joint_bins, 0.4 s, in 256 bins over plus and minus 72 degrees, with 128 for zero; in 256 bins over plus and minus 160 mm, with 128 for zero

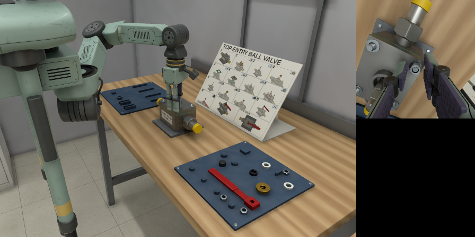R joints -66 110 67 129 60 93 -6, 552 -32 110, 0 0 -100, -89 -46 0, 26. Torso joints 588. Base. Camera 73 -834 534, 46 76 -46, 85 -52 0

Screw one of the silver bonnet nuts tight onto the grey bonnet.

127 128 128 128 128 128 45 55 128 128 128 128
